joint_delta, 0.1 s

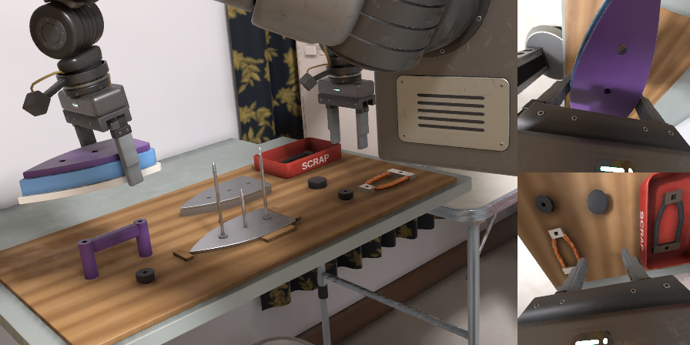R joints 105 41 -122 116 -65 0 84, 464 -296 864, 1 0 -100, 98 -20 1, 62. L joints 119 31 -127 104 -57 23 -119, 527 234 965, -3 -13 -99, 98 -19 0, 103. Torso joints 701. Base. Camera -222 796 1237, 62 -72 -31, -78 -62 -10

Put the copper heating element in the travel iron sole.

R487511504612492447592500 L501500500500499500500490 B500500500
